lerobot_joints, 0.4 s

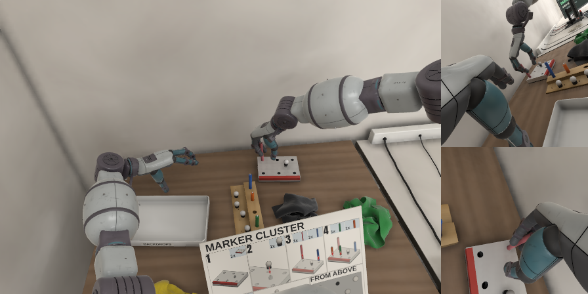R joints 100 22 -120 65 81 -34 20, 872 -100 82, -6 -19 -98, 84 51 -15, 35, tips 22 31 153, 30 86 155, 6 86 154. L joints 55 26 -16 54 96 -77 -83, 824 250 121, 16 -47 -87, -27 83 -49, 119, tips 21 14 152, 30 -130 154, 6 -130 154. Torso joints 531. Base. Camera 28 240 931, 73 -14 -66, -24 -97 -6
{"right_j1.pos": 100.4, "right_j2.pos": 21.9, "right_j3.pos": -120.0, "right_j4.pos": 64.7, "right_j5.pos": 81.3, "right_j6.pos": -33.7, "right_j7.pos": 20.4, "right_grip.pos": 29, "right_thumb_x.pos": 21.8, "right_thumb_y.pos": 30.8, "right_thumb_z.pos": 153.1, "right_index_x.pos": 30.1, "right_index_y.pos": 86.0, "right_index_z.pos": 154.6, "right_middle_x.pos": 5.6, "right_middle_y.pos": 86.2, "right_middle_z.pos": 154.4, "left_j1.pos": 54.7, "left_j2.pos": 26.0, "left_j3.pos": -15.8, "left_j4.pos": 54.2, "left_j5.pos": 95.5, "left_j6.pos": -76.6, "left_j7.pos": -83.1, "left_grip.pos": 100, "left_thumb_x.pos": 21.4, "left_thumb_y.pos": 13.5, "left_thumb_z.pos": 151.9, "left_index_x.pos": 29.9, "left_index_y.pos": -129.6, "left_index_z.pos": 153.6, "left_middle_x.pos": 5.8, "left_middle_y.pos": -130.1, "left_middle_z.pos": 154.5, "t1.pos": 531.1, "forward.pos": 0.0, "left.pos": 0.0, "turn_left.pos": 0.0}

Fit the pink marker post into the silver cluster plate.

{"right_j1.pos": 100.4, "right_j2.pos": 22.6, "right_j3.pos": -120.5, "right_j4.pos": 66.0, "right_j5.pos": 79.8, "right_j6.pos": -33.4, "right_j7.pos": 22.0, "right_grip.pos": 27, "right_thumb_x.pos": 21.8, "right_thumb_y.pos": 30.9, "right_thumb_z.pos": 153.1, "right_index_x.pos": 26.1, "right_index_y.pos": 88.0, "right_index_z.pos": 154.6, "right_middle_x.pos": 8.4, "right_middle_y.pos": 79.8, "right_middle_z.pos": 152.2, "left_j1.pos": 54.7, "left_j2.pos": 26.0, "left_j3.pos": -15.8, "left_j4.pos": 54.3, "left_j5.pos": 95.5, "left_j6.pos": -76.5, "left_j7.pos": -83.0, "left_grip.pos": 100, "left_thumb_x.pos": 21.3, "left_thumb_y.pos": 13.5, "left_thumb_z.pos": 151.9, "left_index_x.pos": 29.9, "left_index_y.pos": -129.6, "left_index_z.pos": 153.6, "left_middle_x.pos": 5.8, "left_middle_y.pos": -130.1, "left_middle_z.pos": 154.5, "t1.pos": 531.0, "forward.pos": 0.0, "left.pos": 0.0, "turn_left.pos": 0.0}
